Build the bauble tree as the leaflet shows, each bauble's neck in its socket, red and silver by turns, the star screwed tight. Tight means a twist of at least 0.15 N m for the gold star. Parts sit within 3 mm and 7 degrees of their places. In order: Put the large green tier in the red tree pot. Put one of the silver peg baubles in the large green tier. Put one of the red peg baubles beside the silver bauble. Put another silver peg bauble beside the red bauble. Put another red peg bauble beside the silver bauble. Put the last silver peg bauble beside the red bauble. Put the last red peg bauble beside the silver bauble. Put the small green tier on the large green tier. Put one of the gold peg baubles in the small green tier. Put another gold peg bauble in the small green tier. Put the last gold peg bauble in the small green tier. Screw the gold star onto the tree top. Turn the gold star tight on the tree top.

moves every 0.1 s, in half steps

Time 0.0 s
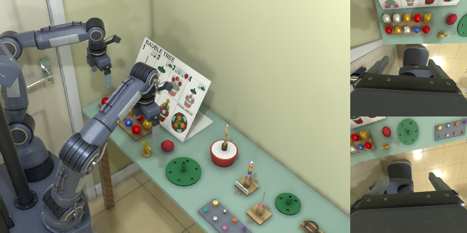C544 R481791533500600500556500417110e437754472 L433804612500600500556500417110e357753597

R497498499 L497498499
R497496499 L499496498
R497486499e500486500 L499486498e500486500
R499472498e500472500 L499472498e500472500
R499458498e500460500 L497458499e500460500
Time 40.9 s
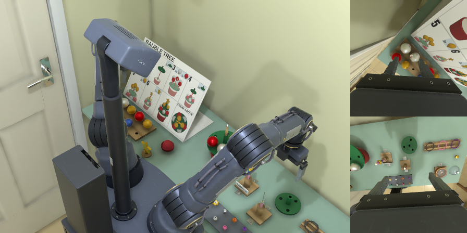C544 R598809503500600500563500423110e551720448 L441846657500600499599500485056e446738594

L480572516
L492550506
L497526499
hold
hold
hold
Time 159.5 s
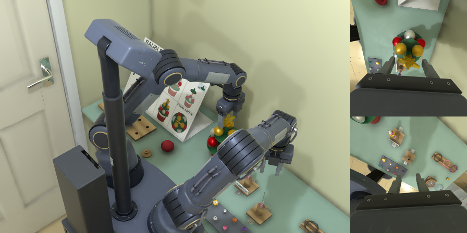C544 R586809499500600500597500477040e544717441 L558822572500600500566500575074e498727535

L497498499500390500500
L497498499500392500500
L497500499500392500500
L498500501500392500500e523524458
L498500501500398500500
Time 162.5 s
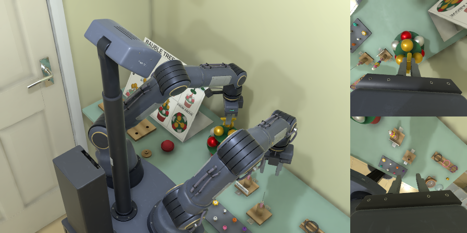C544 R585809499500600500597500477040e544718441 L558822572500600500514500599010e502731527

L499500498500612500500
L499500498500608500500
L499500498500610500500
L497500499499608498500
L497500499500608500500
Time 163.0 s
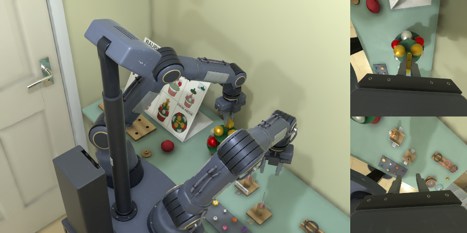C544 R585809500500600500597500477040e544718441 L558822572500600500590500543010e497727537

L498500497500610500500
L498500497500608500500
L498500497500610500500e491498533
L497500499498608501500
L497500499500608500500
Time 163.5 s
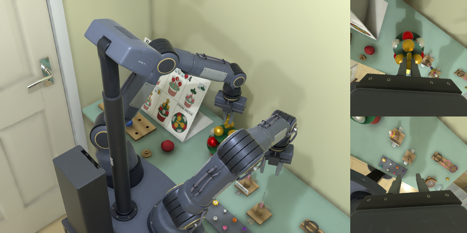C544 R585809500500600500597500477040e544717441 L558823572500600500587500450010e494725547

L496500498500610500500
L498500497500612500500
L496500498500610500500
L497500499500608500500
L497500499500608500500
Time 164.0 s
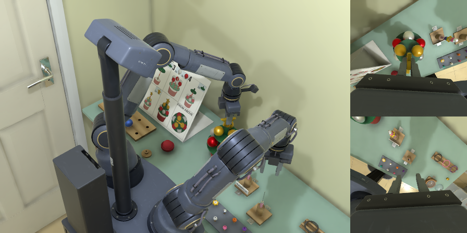C544 R585809500500600500597500477040e544717441 L558823572500600500505500400010e491726556

L496500498500608500500
L496500498500608500500
L496500498500608500500
L497500499500610500500
L497500499500608500500e497510524
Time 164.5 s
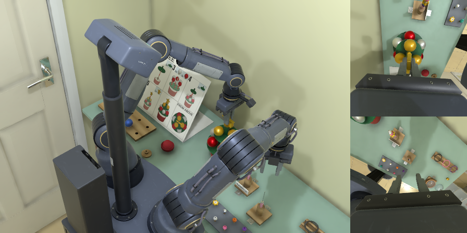C544 R585809500500600500597500477040e544717441 L558823572500600500421500439010e488728565

L497500499500610500500
L496500498500610500500
L496500498500608500500
L497500499500610500500
L497500499500610500500
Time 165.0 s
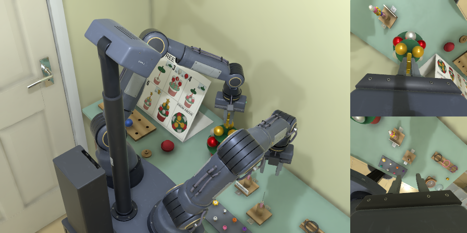C544 R585809500500600500597500477040e544717441 L558823572500600500405500533010e487731572

L499500498500608500500
L499500498500610500500
L499500498500604500500
L499500498500568500500
hold
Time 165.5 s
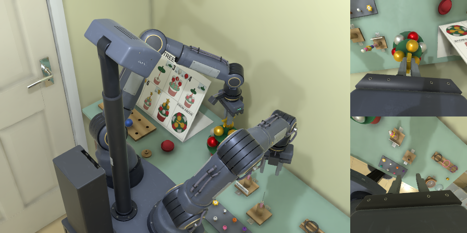C544 R585809500500600500597500477040e544718441 L558823572500600500456500590010e485734578

hold
hold
L499498498500500500540
L499498498500500500540
L499498498499500498540
L497500499500500500540
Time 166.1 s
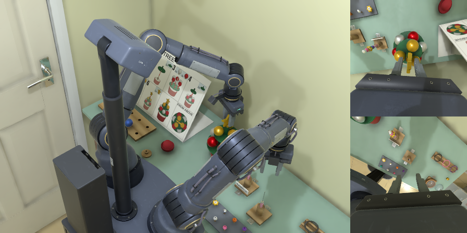C544 R585809500500600500597500477040e544718441 L558823572500600500457500590038e485735578

L496500501500500500540
L497500499500500500529
hold
hold
hold
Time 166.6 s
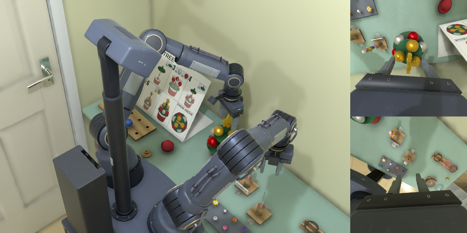C544 R585809500500600500597500477040e544718441 L558823572500600500457500590074e485735578

L497498499
L497498499500476500500
L497498499500434500500
L499496498500402500500
L499496498500392500500
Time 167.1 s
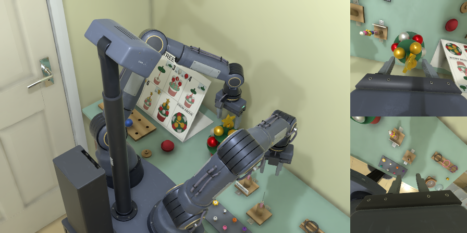C544 R585809500500600500597500477040e544718441 L558823572500600500419500559074e486733575

L497498499500390500500
L498498501500390500500
L498498501500392500500
L497498499500390500500
L497500499500392500500e510488464
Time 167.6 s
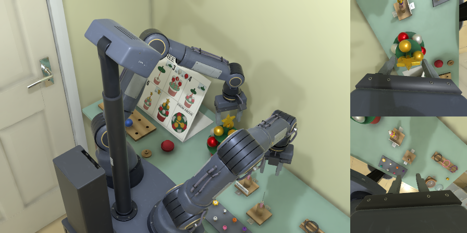C544 R585809500500600500597500477040e544718441 L558822572500600500406500465074e487729568

L497500499500392500500
L497498499501390502500
L497498499500390500500
L499498498500390500500
L497500499500388500500
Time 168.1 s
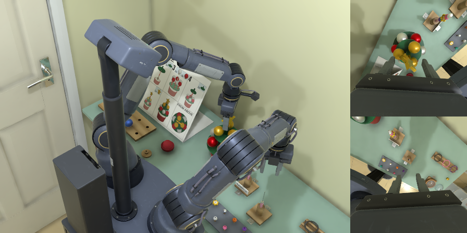C544 R585809500500600500597500477040e544718441 L558822572500600500477500403074e489727560

L497500499500390500500
L497498499500392500500
L497498499500416500500
L497498499500458500500
hold
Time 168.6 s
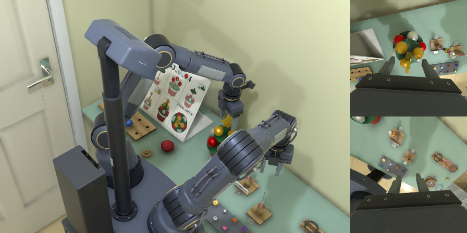C544 R585809499500600500597500477040e544718441 L558823572500600500544500410074e491726553

hold
L498498501500500500460
L498498501500500500460
L497500499500500500460
L497500499
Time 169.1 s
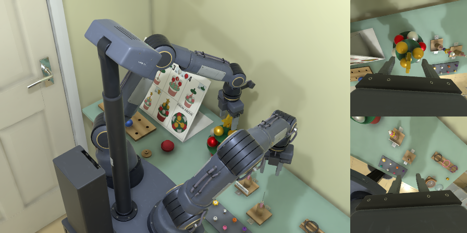C544 R585809500500600500597500477040e544718441 L558823572500600500544500410071e492726553

hold
L497498499499500498460
L497498499500500500460
L497498499500500500465
hold
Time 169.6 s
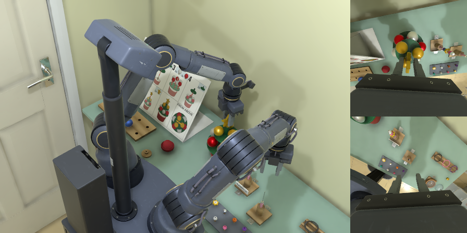C544 R585809499500600500597500477040e544718441 L558823572500600500544500410019e492726553

hold
hold
hold
L499500498500508500500
L499500498500546500500
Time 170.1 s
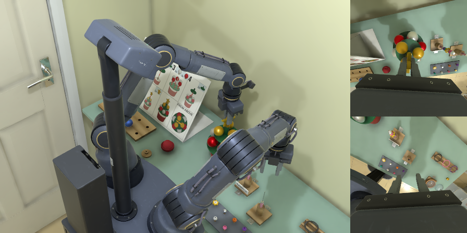C544 R585809500500600500597500477040e544718441 L558823572500600500539500408010e491726554

L499502498500586500500
L499504498500606500500
L499504498500612500500
L499506498500614500500
L499506498500612500500
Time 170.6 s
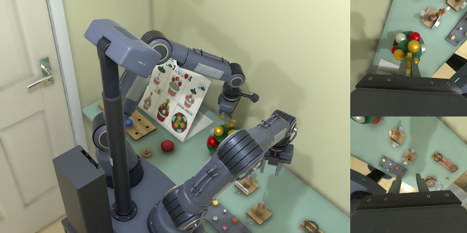C544 R585809500500600500597500477040e544718441 L558823572500600500448500415010e489727562

L498506497500612500500
L498506497500608500500e497510524
L498506497500590500500
L498506497500568500500
L498506497500556500500
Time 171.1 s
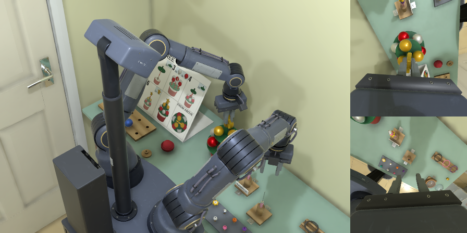C544 R585809500500600500597500477040e544718441 L558823572500600500403500476010e487729567

L498506497500554500500
L498506497500554500500
L498506497500552500500
L498506497500554500500
L498506497500552500500
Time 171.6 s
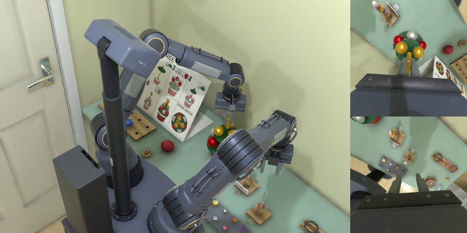C544 R585809500500600500597500477040e544718441 L558823572500600500402500521010e487731571

L498506497500540500500
L498506497500524500500
L496506498500514500500
hold
hold
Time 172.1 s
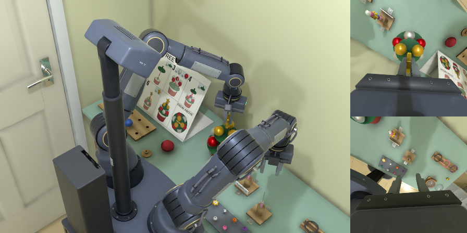C544 R585809500500600500597500477040e544718441 L558823572500600500406500535010e486731572

L496506498
L496506498500504500530
hold
hold
hold
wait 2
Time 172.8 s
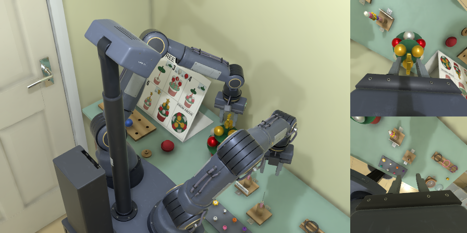C544 R585809500500600500597500477040e544718441 L558824572500600500407500536040e487732572

L497494499
L497474499
L497450499
L497434499
L494430494
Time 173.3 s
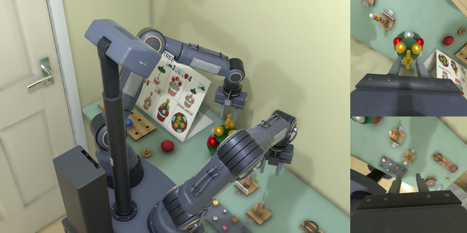C544 R585809500500600500597500477040e544718441 L558815572500600501407500536040e484729571

L481432482
L465440466
L458454458
L460468462
L474484476
